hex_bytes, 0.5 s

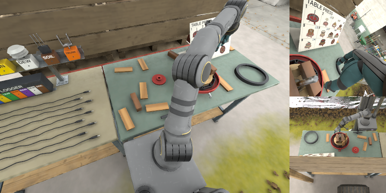R 397 355 569, 6 100 -4, 71 -1 71, 35, tips 13 7 105, 12 72 106, 5 36 62. Base. Camera 638, 0 82 57, 100 0 0

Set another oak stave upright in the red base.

47E9D3C1D834854A0890A800800800800800800800800800800800800
